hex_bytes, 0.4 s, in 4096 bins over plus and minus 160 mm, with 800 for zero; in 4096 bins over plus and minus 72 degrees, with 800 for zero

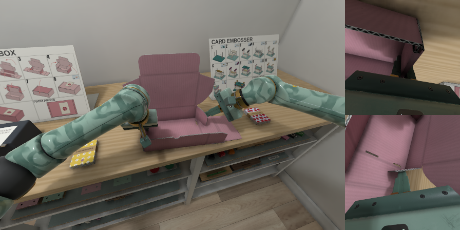R 144 354 397, -64 72 26, -48 -65 59, 0. L -111 376 338, -6 91 42, -99 1 -14, 9. Base. Head -16 42. Camera 408, 0 67 74, 100 0 0

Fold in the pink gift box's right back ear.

93C8428918BE66255FFFF800800800800800800F64800800800800800
